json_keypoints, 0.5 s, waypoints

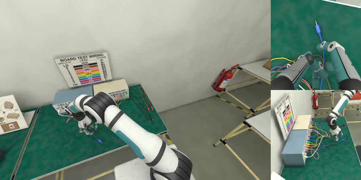R 502 342 926, -29 -29 -91, 56 72 -40, 39, tips 0 28 100, 17 -5 146, 16 22 109, -16 22 108, -18 -5 147. Base. Camera 21 163 1731, 69 -24 -68, -32 -95 0
{"arm": {"points": [536.2, 376.5, 1036.2, 485.3, 320.7, 938.4, 518.5, 363.3, 914.6], "thumb": [0.0, 27.8, 100.0], "index": [17.3, -5.4, 146.1], "middle": [16.1, 22.2, 108.6], "ring": [-16.0, 22.1, 108.2], "little": [-17.6, -5.4, 146.8]}, "base": [0.0, 0.0, 0.000]}

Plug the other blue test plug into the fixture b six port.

{"arm": {"points": [511.0, 371.3, 1004.5, 441.5, 320.8, 915.7, 483.0, 351.0, 885.8], "thumb": [0.0, 28.5, 99.8], "index": [17.2, -5.4, 146.1], "middle": [15.7, 22.2, 109.0], "ring": [-15.6, 22.2, 107.8], "little": [-17.5, -5.4, 146.8]}}
